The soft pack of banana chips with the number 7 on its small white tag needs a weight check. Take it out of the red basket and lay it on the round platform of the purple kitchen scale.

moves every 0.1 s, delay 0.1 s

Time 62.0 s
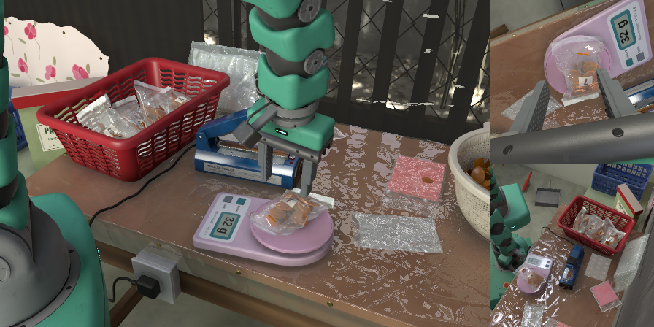C533 R514603399499599512413493548056e487492362

R496474512492490499500
R498481508495493499500
R499490504
R500497501499499500500
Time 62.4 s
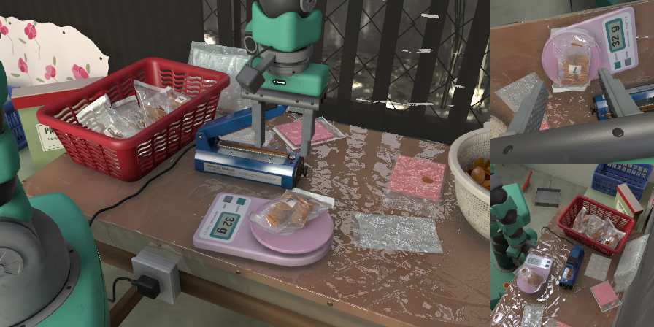C533 R512591404500600501406500535060e481485371

hold
hold
R491497511500497500500
R482494523500494500500
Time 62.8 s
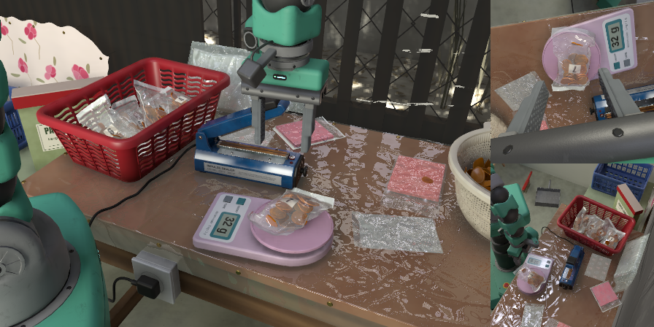C533 R512591404500600500406500535060e481485372

R475492533500492500500
R471492538500491500500e487497523
R467492542500490500500e486497526
R467492542500489501504e485497529
